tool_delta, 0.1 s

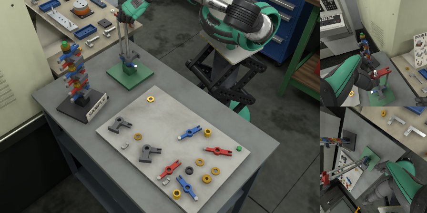R -140 832 1262, 51 17 -84, -42 90 -8, 96, tips 15 -12 123, 21 106 124, 4 106 125, -13 107 122, -28 104 102. L -149 757 1081, -33 88 35, 73 0 69, 14, tips 16 -26 124, 15 -66 125, 7 -45 63, -10 -42 56, -22 -41 51. Base. Camera 1079, -1 77 63, 100 1 0

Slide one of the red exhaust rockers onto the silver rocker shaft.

R500500500t500500500r500500500l500500500 L500500500500500500486t501491498i501509498m500501500r500500500l501501501 B500500500
